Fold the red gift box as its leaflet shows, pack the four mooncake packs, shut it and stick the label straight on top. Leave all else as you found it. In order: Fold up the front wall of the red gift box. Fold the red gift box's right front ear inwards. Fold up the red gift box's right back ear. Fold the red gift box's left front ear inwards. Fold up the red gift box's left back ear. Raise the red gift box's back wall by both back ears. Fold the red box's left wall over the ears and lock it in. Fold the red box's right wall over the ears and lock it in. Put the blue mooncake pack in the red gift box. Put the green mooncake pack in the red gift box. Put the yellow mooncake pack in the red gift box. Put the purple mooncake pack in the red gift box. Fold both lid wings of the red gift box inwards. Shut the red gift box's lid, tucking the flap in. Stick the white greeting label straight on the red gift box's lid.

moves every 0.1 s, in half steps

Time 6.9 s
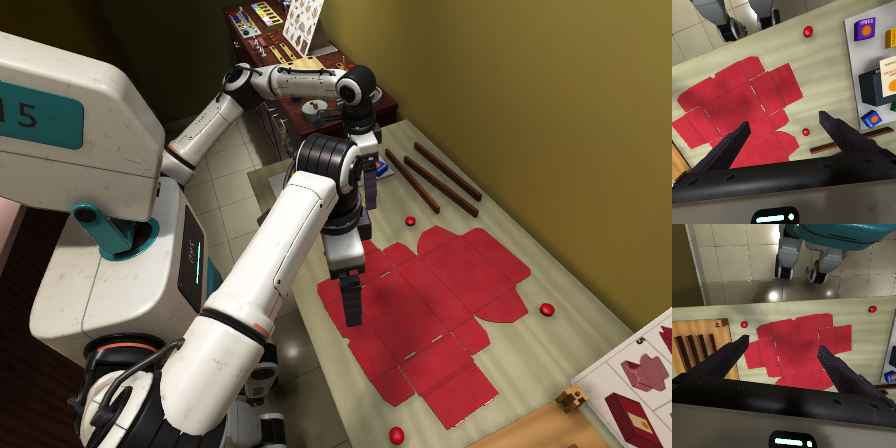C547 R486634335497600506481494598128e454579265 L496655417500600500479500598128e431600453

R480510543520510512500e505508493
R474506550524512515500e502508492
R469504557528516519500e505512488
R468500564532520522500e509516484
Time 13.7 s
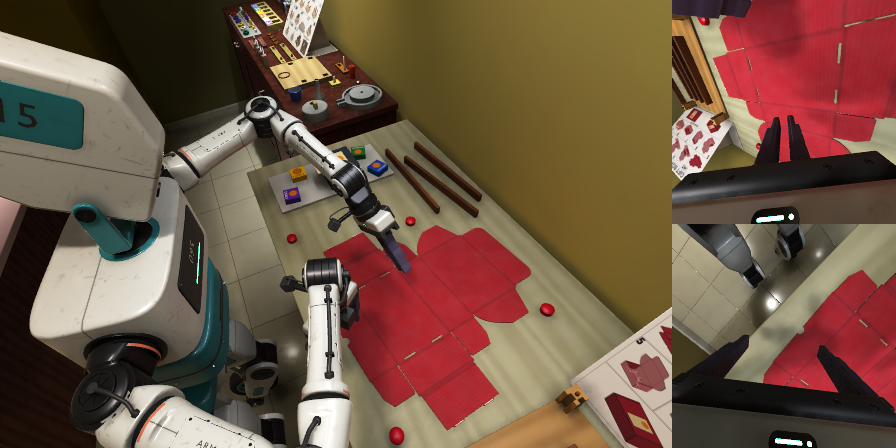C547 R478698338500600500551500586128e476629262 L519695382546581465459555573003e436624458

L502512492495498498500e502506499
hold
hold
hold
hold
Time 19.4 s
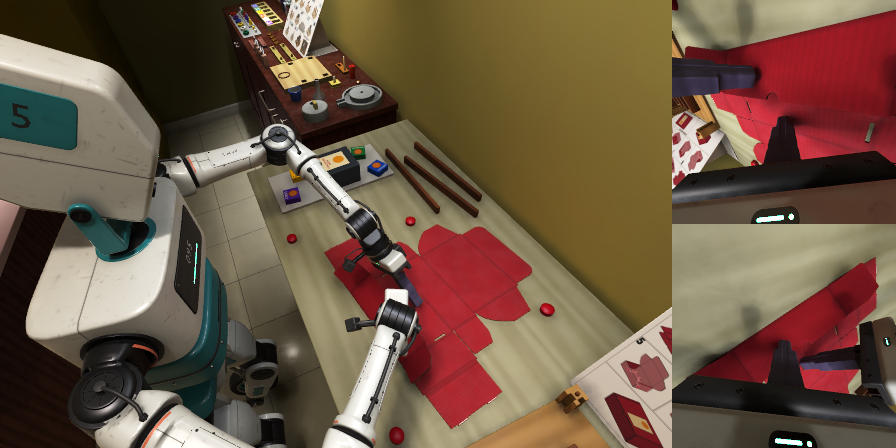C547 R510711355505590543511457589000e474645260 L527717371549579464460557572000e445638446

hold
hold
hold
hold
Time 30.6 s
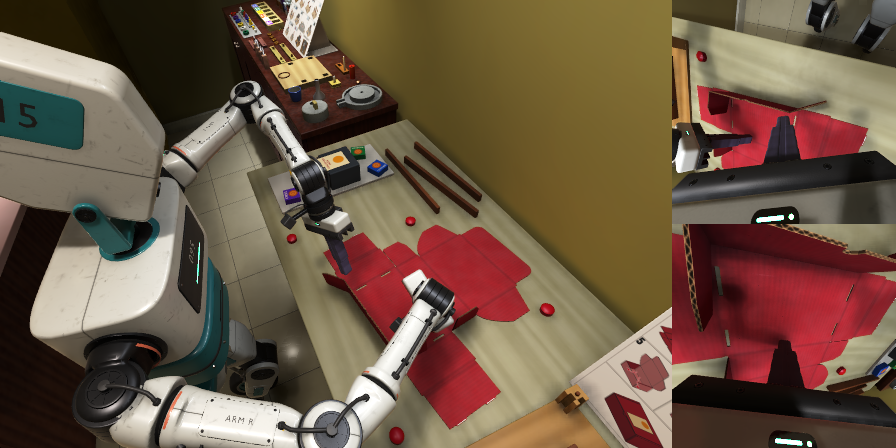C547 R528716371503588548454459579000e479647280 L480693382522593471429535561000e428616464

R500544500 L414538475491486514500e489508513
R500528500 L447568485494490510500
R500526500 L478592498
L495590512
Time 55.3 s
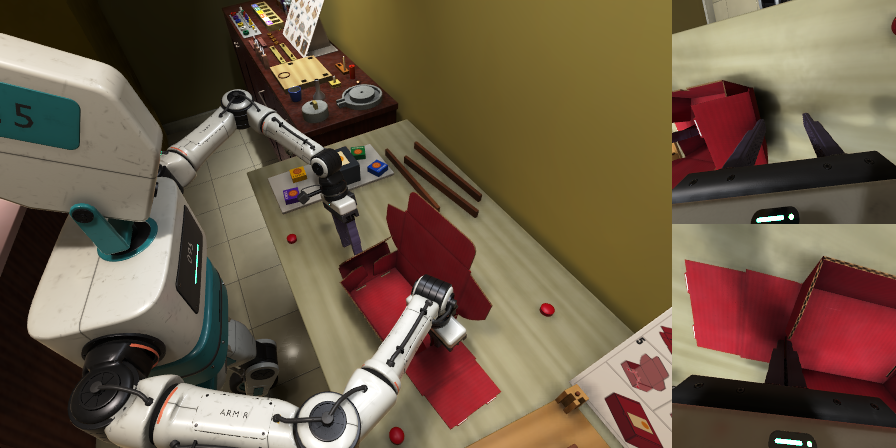C547 R535718346514598511443499582002e480640280 L487707409518592466456538581070e416627475

L529484469478512489500e500508500
L529476469485512492500e509506495
L530468466494514497500e527498483
L536474456505518502500
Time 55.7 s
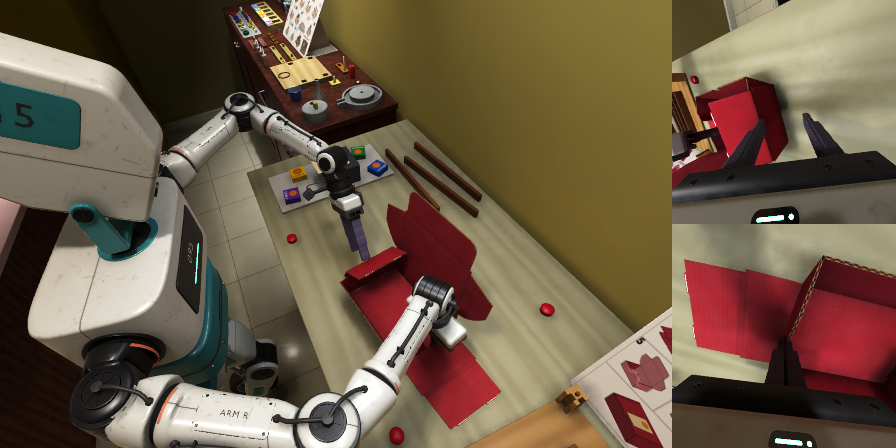C547 R535718346514598511443499582002e480640280 L492702403520587455465549580070e419628473

L537492451517520507500
L532502458520516508500
L523506472516512505500
L519508481516510505500
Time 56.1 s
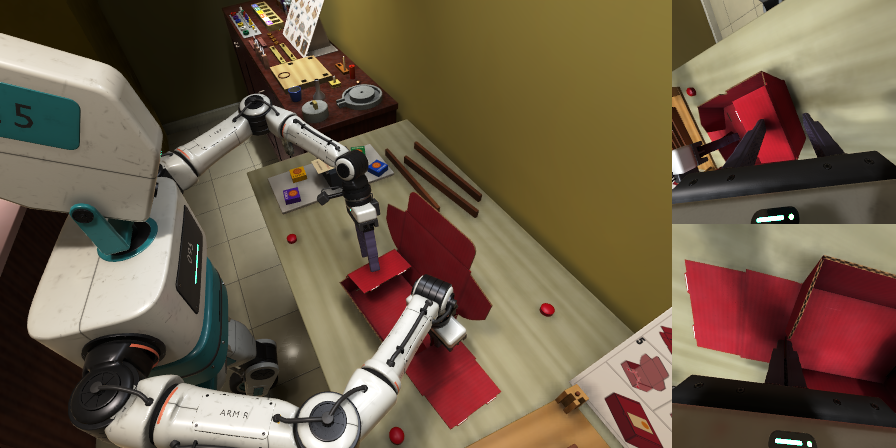C547 R535718346514598511443499582002e480640280 L498700393510593464475538589070e433625462

L519508481518510504500
L520508483522510504500
L516508487528510506500
L512510493529510507500
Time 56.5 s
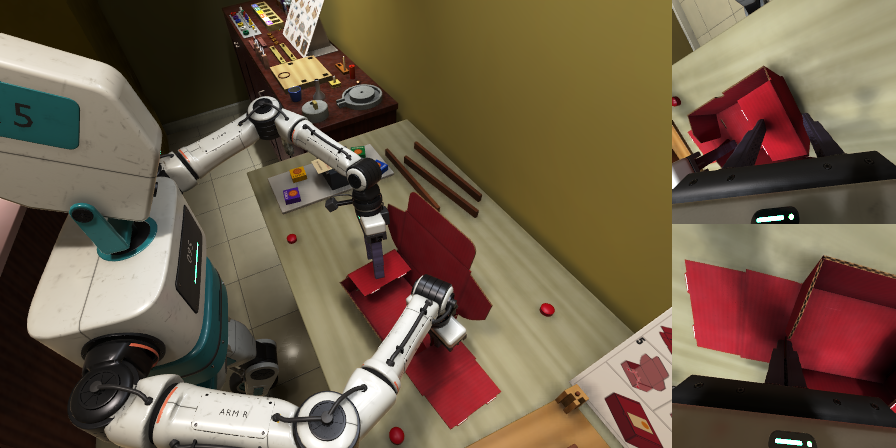C547 R535718346514598511443499582002e480640280 L501699389504598479482522596069e441621450

L512512496528512506500e532478437
L513516502530512505500e530482437
L514520504529510503500
L513526507528512501500
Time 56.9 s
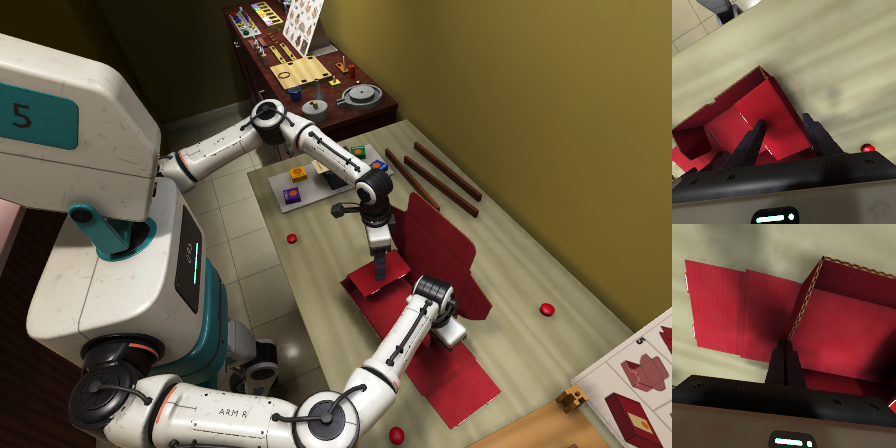C547 R535718346514598511443499582002e480640280 L502698389499600498491502600069e447617438

L509530509528516501500
L506536511534514500500
L502538512538514500500
L501542515540514499500
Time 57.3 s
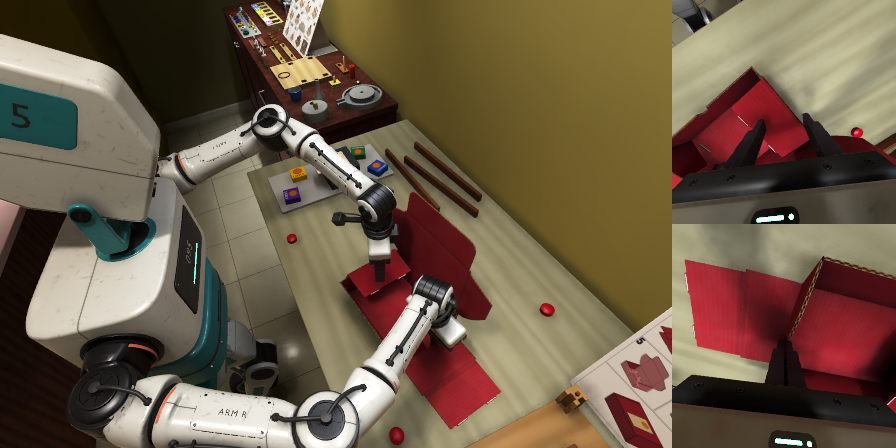C547 R535718346514598511443499582002e480640280 L503697389501598517502483598069e450615428

L500544516542516498500
L498544517544520497500
L495546521545524499500e510508438
L493548522542526498500e508508443
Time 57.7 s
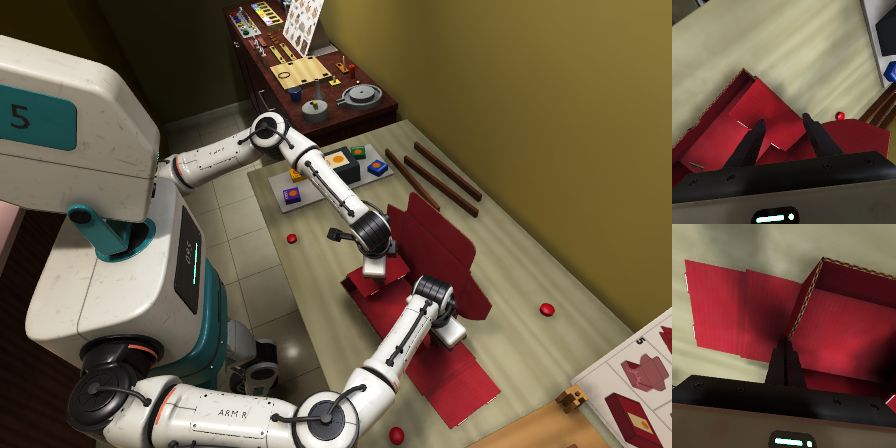C547 R535718346514598511443499582002e480640281 L504695388509591540513460591069e452612416

L492550523540526499500e506512452
L491554525536528499500
L490556528530524502500e507524478
L493562533523508506500e513548486
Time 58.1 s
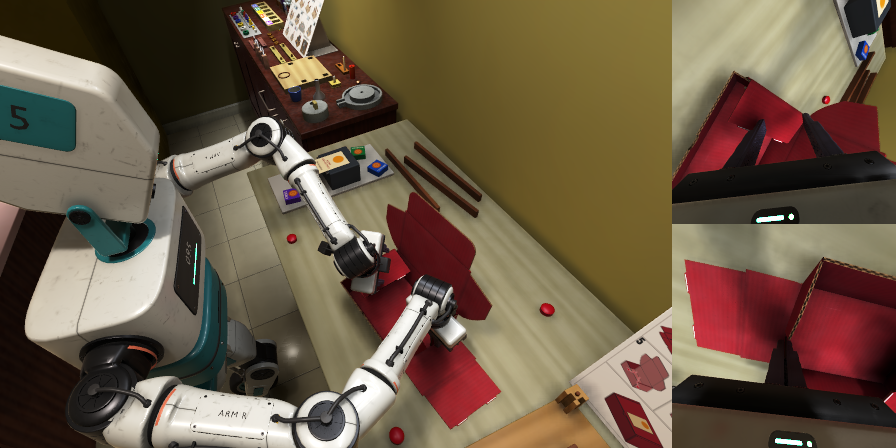C547 R535718346514598511443499582002e480640281 L505694386523582552524443579069e452610410

L496568539516490509500
R506508503 L507506505498500501500
L509506504500504500500
hold
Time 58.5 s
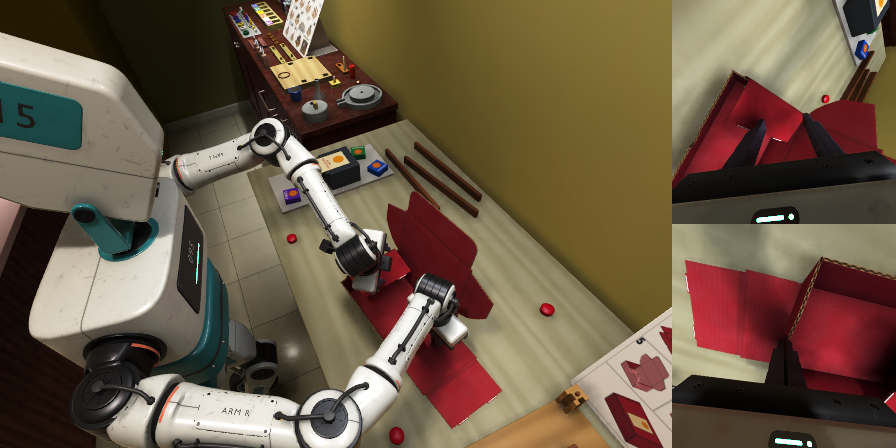C547 R535718347514599510443499582002e480640281 L506693387521583552524444580069e452612410

R500508500
R501508497 L501514502504502498500
hold
R501514497 L500516504493502504500
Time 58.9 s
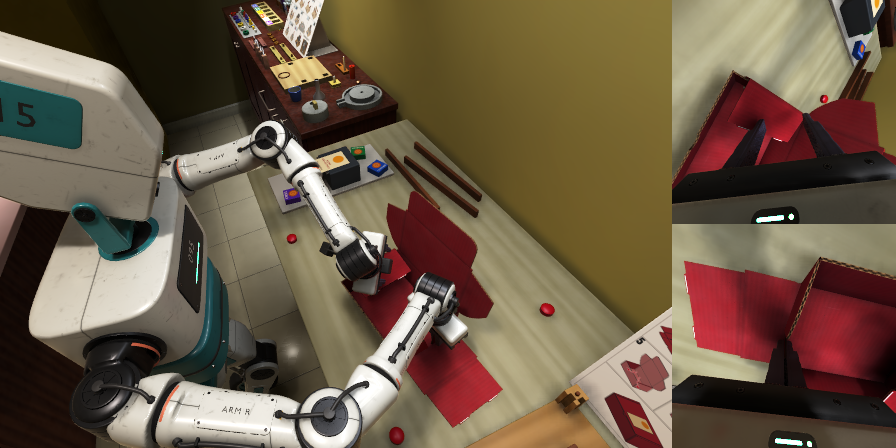C547 R535718347514598510443499582002e480640281 L506693386522582553524443578069e452612409

R501526497 L501520506480502513500
R501530497 L498522508470496516500
R499532498 L492524511469488514500
L487522509472482511500
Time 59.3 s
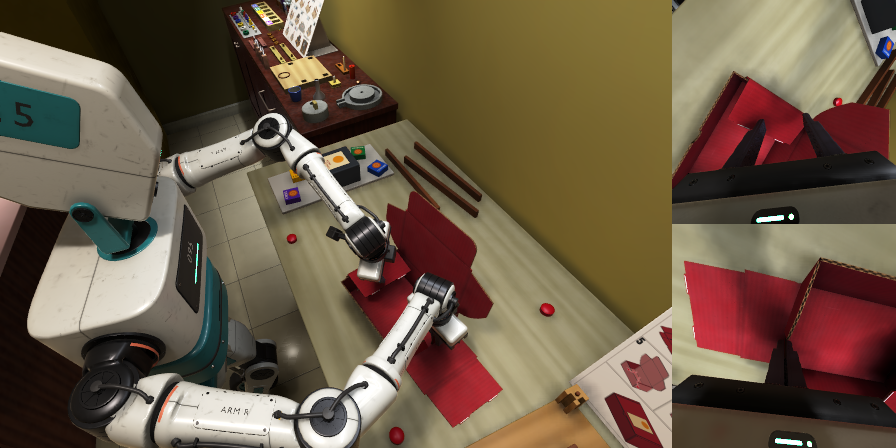C547 R535718347514598511442499582002e480640281 L506695388513592538525460588069e452614419

L484522508475476509500e492508545
L481522508475472509500
L483520507477470508500
L481520503478470505500
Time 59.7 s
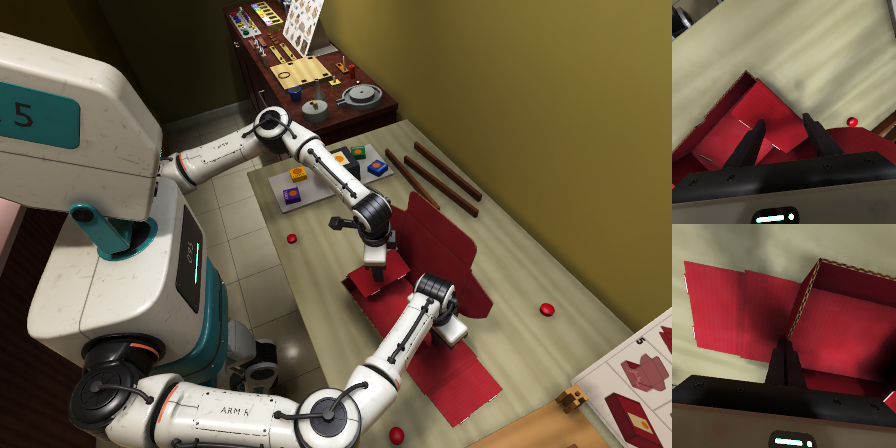C547 R535718347514598511442499582002e480640281 L503697389504598521507479597070e450616428

L482520500477470503500
L481520499476470501500
L482520496475472500500
L483520493474474498500
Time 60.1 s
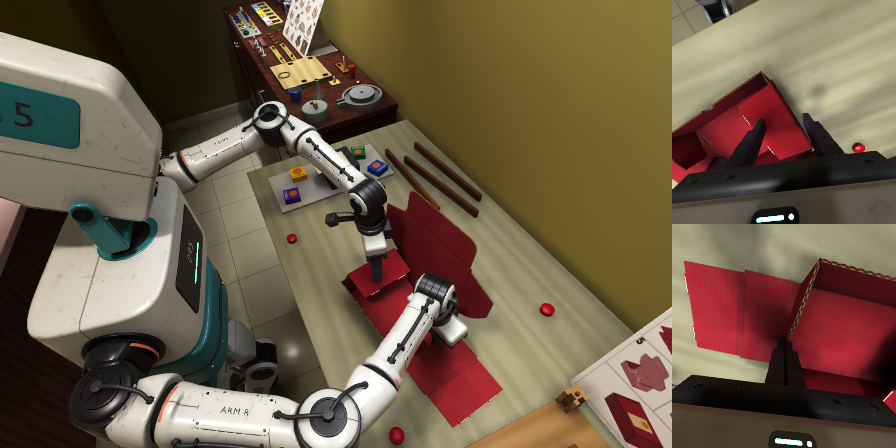C547 R535718347514598511442499582002e480640281 L500699389503600504485497599070e447618439

L484520491473474496500e475508552
L484520491475474495500e473508551
L484520491475474495500
L485520490472474494500
